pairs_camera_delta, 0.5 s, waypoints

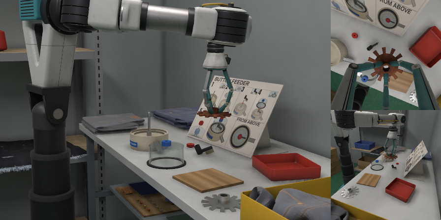R 172 0 1601, -1 99 17, 37 16 -92, 23, tips 0 -17 198, 15 10 199, -16 10 199. Base. Camera 467, 0 -98 -17

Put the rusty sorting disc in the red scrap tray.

position x=+192 y=+49 z=-96 rotation rx=+0.0 ry=+0.1 rz=-0.4 grip=-15 thumb thumb_x=-1 thumb_y=+21 thumb_z=-7 index index_x=-29 index_y=-17 index_z=-14 middle middle_x=+31 middle_y=-18 middle_z=-15 | base forward=+0 left=+0 turn_left=+0.0
